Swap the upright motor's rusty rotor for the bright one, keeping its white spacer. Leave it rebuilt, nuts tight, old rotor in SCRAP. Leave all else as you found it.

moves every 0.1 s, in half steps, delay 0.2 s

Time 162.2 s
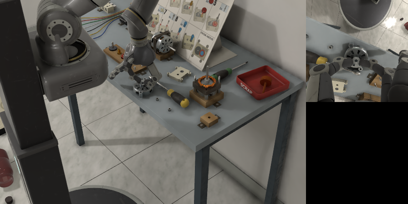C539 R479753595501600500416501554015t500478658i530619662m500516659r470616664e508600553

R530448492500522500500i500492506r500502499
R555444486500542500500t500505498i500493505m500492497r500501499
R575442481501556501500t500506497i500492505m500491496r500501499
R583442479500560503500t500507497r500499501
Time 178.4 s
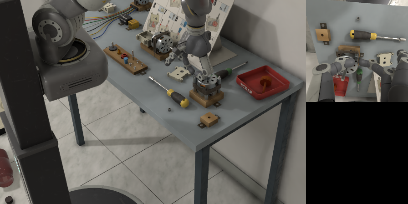C539 R527736581500600500432500573008t500483658i530617663m500514660r470616664e504592521

hold
Ri500501499r500501499
Ri500502498m500496500r500502498
R500500500500504500500m500495500
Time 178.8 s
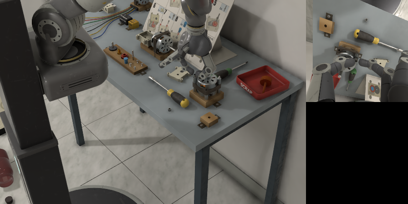C539 R527736582500600500421500561008t500483658i530623658m500514660r470623659e505593520

R500500500500506500500i500502498
R500500500500508500500m500495500
R500500500500514500500t500503499i500501499m500496498r500499501
R501500499500538500500t500503498i500500499r500496503
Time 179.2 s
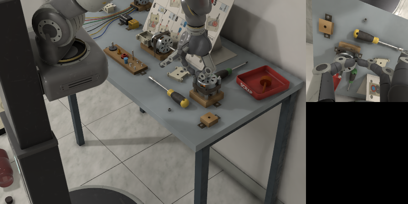C539 R527736581500600500423500563004t500483658i530623659m500510660r470625657e505593520

R501502499500564500500t500504498i500499500m500495497r500495504
R500502500500588500500t500504498r500495504e482470554
R500502500500604500500i500501499m500494497r500496503e468456583
R503500500499610499500t500505498m500493496r500496504
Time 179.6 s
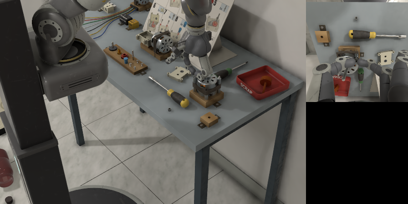C539 R527736582500600500450500587004t500484658i530618663m500510660r470621660e504591522

R501500499500610500500i500503498m500492496r500496503
R501500499500610500500r500496503
R501500499500612500500t500506497i500502498m500491495r500498501
R501502499500612500500m500490495r500497502
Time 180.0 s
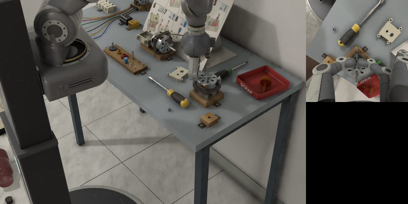C539 R528736582500600500531500595003t500484658i530617664m500510660r470616664e499584535

R500502497500608500500t500507497i500499501m500489494
R500500497500572500500i500496503r500497502
R500500500500528500500t500507496i500495504m500488493r500497502
R500502500t500508496i500498502m500487493r500497502
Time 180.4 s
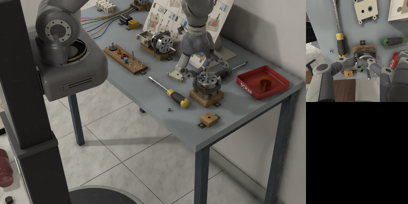C539 R528736581500600500587500549003t500484658i530618662m500510660r470614666e495581544

Rt500508495i500498502m500486492
Rt500507496i500499501m500488493r500498501
R500502500500494500500t500503498i500499501m500495497r500499500
R500502500500488500500t500499500m500501500r500501499
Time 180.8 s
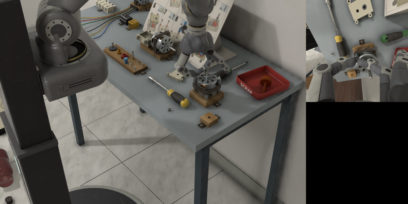C539 R528736581500600500593500537003t500484658i530615666m500510660r470610668e495581545

R500502500500464500500t500498500m500502500r500502499
R499502501500436500500t500497500i500501499m500503500
R499500501500418500500
R500500500500412500500
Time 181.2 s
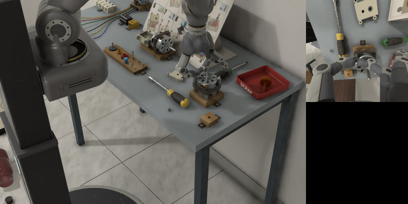C539 R528736581500600500584500555004t500483658i530613666m500511660r470611667e495581544

R500500500500410500500t500501500i500505496m500502500r500505497e516510467
R499500501500412500500r500509494
R499500499500440500500i500512490r500510492
Rr500507494
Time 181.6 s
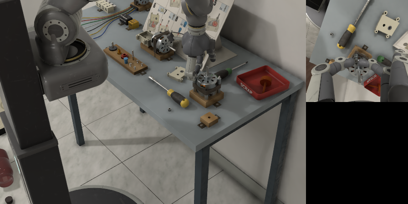C539 R528736582500600500531500595008t500482658i530612667m500514660r470614665e498583538

Rr500505495
R500500500500500500500i500508493
Ri500505496r500502498
Rt500503500i500505495m500498500
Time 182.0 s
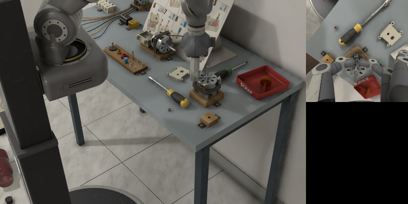C539 R528736581500600500513500599008t500483658i530619662m500515660r470623658e499584535

R500500500500504500500t500505500i500503497m500495500
R500500500500506500500
R500500503500506500500t500499500m500495500
R500500503500508500500t500503498i500499501m500495497r500499501
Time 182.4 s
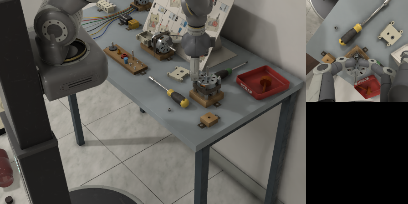C539 R528736581500600500515500599004t500485658i530624657m500512660r470624657e499584535

R501502501500532500500i500496503r500496503
R500502500500560500500t500505497i500495504m500496497r500496504
R500500500500580500500t500505498i500495504r500496504
R500500500500588500500i500497503r500496503
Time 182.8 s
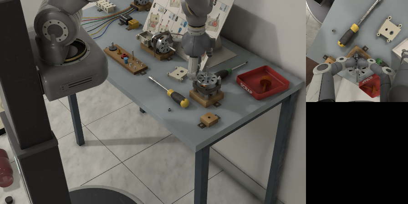C539 R528736581500600500532500595003t500485658i530622659m500511660r470622659e498584537

R501500499500590500500i500497502r500496503e489494526
R501502499500588500500
R503502500500560500500t500505497i500497502m500493497r500498502
R503500500499522499500i500498502r500497502
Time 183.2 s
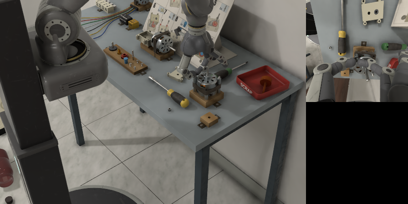C539 R528736581500600500584500554003t500485658i530618663m500511660r470618663e496582542

Rt500506497i500497502m500492496r500496503
R500502500500498500500
Ri500498502
R500502500500494500500t500502499i500501500m500497499r500501500
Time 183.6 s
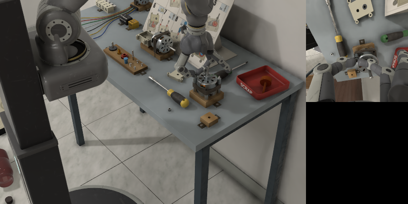C539 R528736581500600500593500538003t500485658i530615665m500511660r470614665e494581545

R500502500500488500500t500499500i500502499m500501500r500501499
R500502500500464500500t500498500m500502500
R500502500500434500500t500497500m500503500r500502498
R500502500500408500500r500502498e517512465
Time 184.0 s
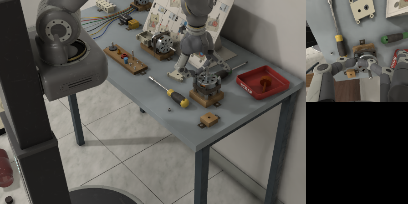C539 R528736581500600500590500544003t500485658i530615665m500511660r470615665e495581545

R499500501500394500500r500505496
R500500500500390500500
R499500501500390500500t500501500i500503497r500506495
R499500501500392500500i500506495r500507495
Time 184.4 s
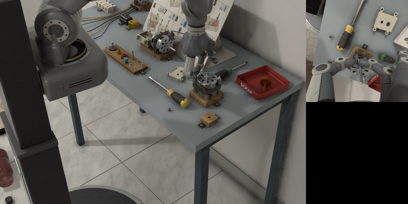C539 R528736582500600500539500592008t500482658i530616664m500514660r470611668e498583539

R497500500499394501500i500507494r500507494e516518464
R499500499500394500500e518522457
R500500500500396500500r500505496
R499500499500416500500r500506495
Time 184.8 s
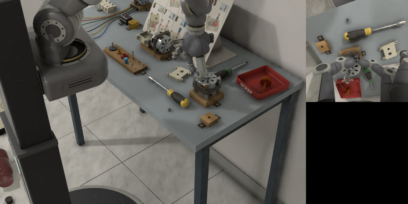C539 R527736582500600500458500591008t500483658i530621659m500514660r470614666e501586531

R500500500500458500500r500506495
Ri500501500r500505496
Rr500505496
hold
